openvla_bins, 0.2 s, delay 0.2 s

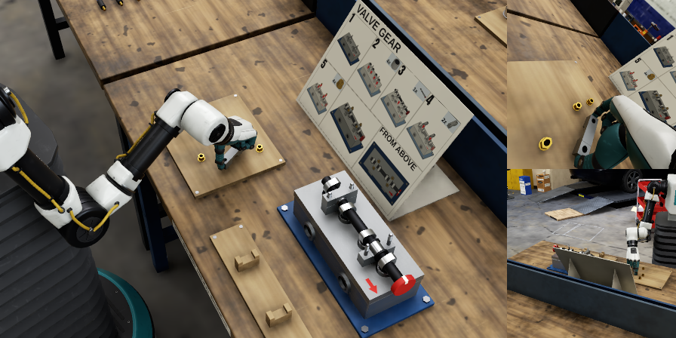R -50 -37 1572, 0 64 76, 57 -63 53, 46, tips 15 5 125, 15 87 125, 6 44 66, -9 40 58, -21 40 53. Base. Camera 1197, 0 -64 -76

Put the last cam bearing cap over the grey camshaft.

136 121 107 128 130 131 81 128 128 128 128 128 128 128 129 127 128 128 128 128 128 128 128 128 128
